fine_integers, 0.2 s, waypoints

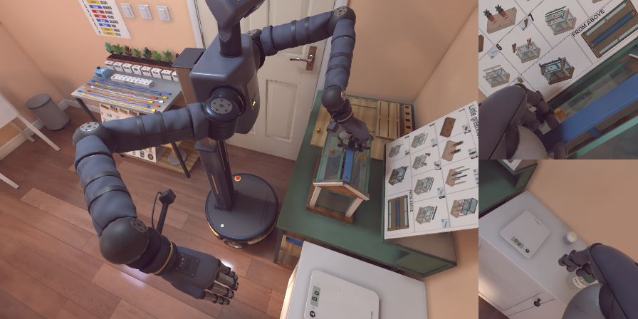R 161 -621 358, 0 0 -100, 100 0 0, 96, tips 15 -12 123, 21 106 124, 4 106 125, -13 107 122, -28 104 102. L 497 -90 255, 1 -1 -100, -99 11 -1, 9, tips 17 -30 106, 18 -63 108, 6 -45 62, -10 -43 56, -22 -42 51. Base. Camera 299 -697 913, -22 57 -79, 96 27 -8
16073,-62064,35798,-22179,-22230,22,9600,1496,-1209,12305,2111,10569,12422,396,10635,12531,-1254,10672,12161,-2815,10438,10222,49687,-8990,25545,-20982,23350,-192,853,1734,-3041,10626,1799,-6327,10775,614,-4461,6236,-1011,-4311,5601,-2181,-4156,5145,0,0,0

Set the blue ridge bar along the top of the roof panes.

16154,-62034,35796,-22212,-22218,-1,9600,1492,-1200,12307,2113,10562,12425,393,10631,12533,-1256,10666,12164,-2816,10434,10224,49687,-8990,24945,-21045,23415,-16,0,1768,-3617,10386,1901,-5783,10507,614,-4464,6228,-1023,-4340,5577,-2126,-4112,5183,-2,1,4
